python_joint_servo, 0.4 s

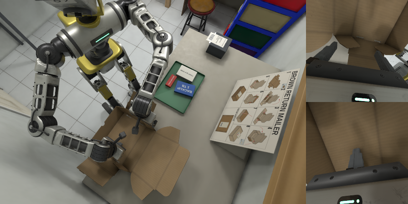R joints 60 49 -57 84 -96 93 -74, 483 -258 877, -6 25 -97, 97 25 1, 0. L joints 95 -8 -94 55 -81 89 -11, 481 -89 963, -3 -1 -100, -96 -27 3, 110. Torso joints 393. Base. Camera 646 -188 1702, -25 25 -94, 68 74 1
right.servo_j([1.042, 0.847, -0.996, 1.474, -1.673, 1.615, -1.295])
right.gripper.move(0.000)
left.servo_j([1.666, -0.142, -1.643, 0.966, -1.414, 1.560, -0.191])
left.gripper.move(0.110)
torso.move(0.393)
base.move(0.000, 0.000, 0.000)

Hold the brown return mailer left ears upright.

right.servo_j([1.026, 0.839, -1.007, 1.457, -1.681, 1.601, -1.307])
left.servo_j([1.642, -0.161, -1.654, 0.896, -1.422, 1.553, -0.238])
